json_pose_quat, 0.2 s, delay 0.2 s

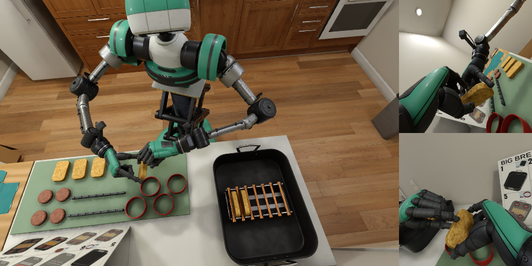R 553 67 168, -25 83 -49, 90 39 21, 67, tips 15 -9 124, 15 102 125, 6 45 64, -10 42 57, -22 42 51. L 534 89 191, 60 -45 -66, -17 74 -65, 21, tips 15 -22 124, 15 -72 126, 7 -43 74, -10 -40 66, -22 -39 59. Base. Camera 721 369 846, -48 -17 -86, -30 95 -2
{"right": {"position": [0.553, 0.067, 0.168], "rotation": [0.367, -0.427, -0.750, -0.347], "gripper": 0.067, "thumb": [0.015, -0.009, 0.124], "index": [0.015, 0.102, 0.125], "middle": [0.006, 0.045, 0.064], "ring": [-0.010, 0.042, 0.057], "little": [-0.022, 0.042, 0.051]}, "left": {"position": [0.534, 0.089, 0.191], "rotation": [0.272, -0.191, 0.891, -0.308], "gripper": 0.021, "thumb": [0.015, -0.022, 0.124], "index": [0.015, -0.072, 0.126], "middle": [0.007, -0.043, 0.074], "ring": [-0.010, -0.040, 0.066], "little": [-0.022, -0.039, 0.059]}, "base": [0.000, 0.000, 0.000]}

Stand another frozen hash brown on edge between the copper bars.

{"right": {"position": [0.552, 0.067, 0.168], "gripper": 0.051, "thumb": [0.015, -0.001, 0.126], "index": [0.015, 0.093, 0.127], "middle": [0.006, 0.045, 0.063], "little": [-0.021, 0.041, 0.052]}, "left": {"position": [0.539, 0.085, 0.186], "rotation": [0.272, -0.192, 0.891, -0.308], "gripper": 0.018, "thumb": [0.015, -0.025, 0.124], "index": [0.015, -0.068, 0.125], "ring": [-0.010, -0.040, 0.065], "little": [-0.021, -0.039, 0.058]}}
